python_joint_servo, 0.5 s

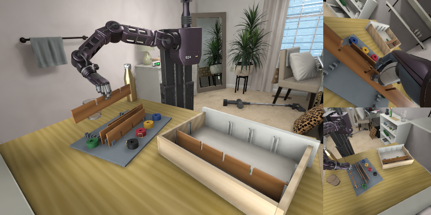R joints 8 107 -54 64 -5 66 72, 294 -578 159, 4 3 -100, 76 65 5, 2, tips 13 32 104, 20 46 105, 5 46 106, -8 35 48, -18 34 44. Torso joints 738. Base. Camera 1065 -594 391, -86 32 -39, 38 92 -7
arm.servo_j([0.132, 1.872, -0.946, 1.109, -0.091, 1.158, 1.253])
arm.gripper.move(0.002)
arm.move_thumb(0.013, 0.032, 0.104)
arm.move_index(0.020, 0.046, 0.105)
arm.move_middle(0.005, 0.046, 0.106)
arm.move_ring(-0.008, 0.035, 0.048)
arm.move_little(-0.018, 0.034, 0.044)
torso.move(0.738)
base.move(0.000, 0.000, 0.000)

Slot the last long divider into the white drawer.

arm.servo_j([0.137, 2.018, -0.879, 1.091, -0.071, 1.308, 1.354])
arm.gripper.move(0.000)
arm.move_thumb(0.014, 0.042, 0.100)
arm.move_index(0.019, 0.042, 0.103)
arm.move_middle(0.005, 0.040, 0.103)
